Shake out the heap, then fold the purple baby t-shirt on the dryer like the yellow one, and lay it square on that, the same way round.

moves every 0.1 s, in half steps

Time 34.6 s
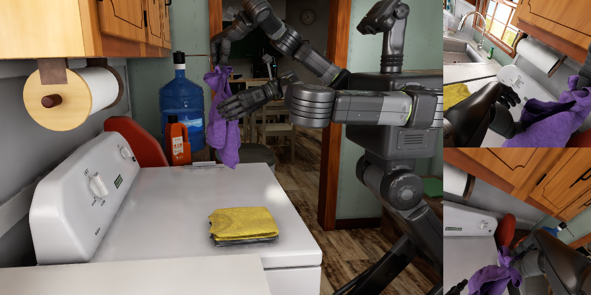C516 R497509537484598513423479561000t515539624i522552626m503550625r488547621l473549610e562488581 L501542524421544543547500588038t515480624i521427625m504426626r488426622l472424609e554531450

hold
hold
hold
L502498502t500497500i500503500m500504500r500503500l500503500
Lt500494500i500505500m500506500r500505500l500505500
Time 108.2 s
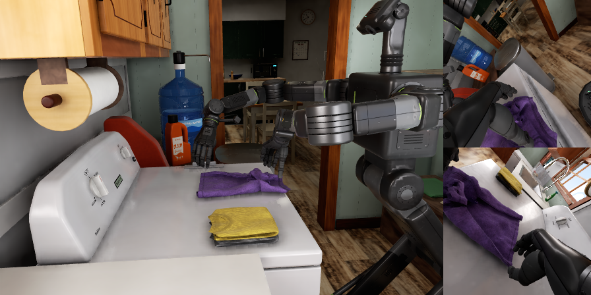C516 R483601557486599499485497401032t515523624i521570626m504570625r487571622l472573609e556539620 L546601532488599499510500400096t515510624i521396625m503396625r488395621l472397603e559538432

R502506498 L502514498
hold
hold
hold
L502502496t500495501i500505501m501502500r500504500l500502501
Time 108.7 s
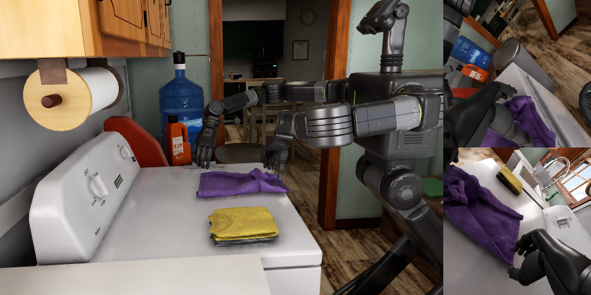C516 R483602557486599499485497401032t515523624i521570626m504570625r487571622l472573609e556540620 L546602532488599499510500400096t515510624i521396625m503396625r488395621l472397603e559540432

L502508494t500490501i500510501m501508500r500509500l500506503
L502510494t500488500i500512500m500512500r500513500l500508504
L502510494t500498500i500503500m499500500r500505500l500505502
L502510492t500491500i500503500m500502500r500504500l500505502e502500496
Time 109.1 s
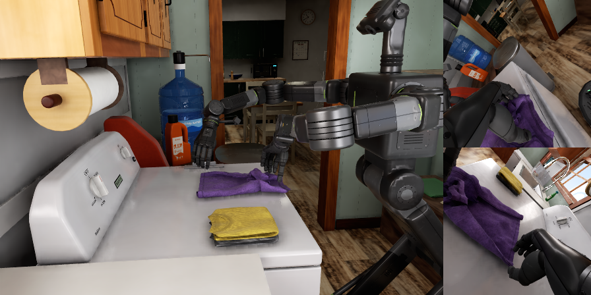C516 R483602557486599499485497401032t515523624i521570626m504570625r487571622l472573609e556540620 L546604531488599499510500400078t515499625i521408626m504405626r488407621l472404607e560541431

L502510492t500498500i500502500m500503500r500502500l500498499
L502508494l500502501
L502510494t500501500i500499500m500500499r500502500l500503501
L502510492t500488500i500505500m500502500r500503500l500506502
